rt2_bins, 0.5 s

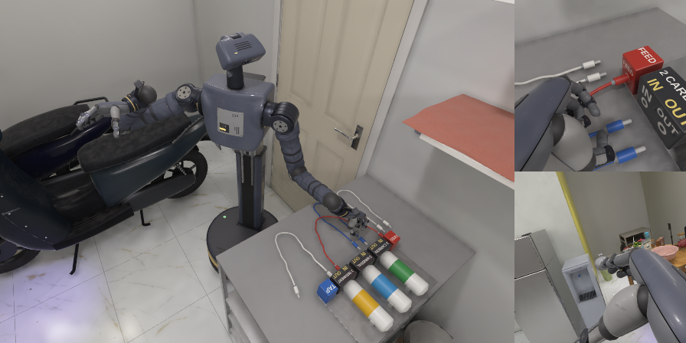R 494 -315 499, 88 17 -43, 34 -87 35, 96, tips 15 -12 123, 21 106 124, 4 106 125, -13 107 122, -28 104 102. L 227 640 41, 28 38 -88, 81 -58 1, 10, tips 17 -29 106, 18 -65 107, 7 -43 74, -10 -40 66, -22 -39 59. Camera 1071 480 1058, -69 -26 -67, -36 93 1

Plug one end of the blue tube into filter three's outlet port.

0 128 128 128 128 128 128 0 128 128 128 128 128 128 128 128 128 128 128 128 128 128 128 120 131 125 128 129 128 228 128 128 128 128 128 128 128 128 128 128 128 128 128 128 128
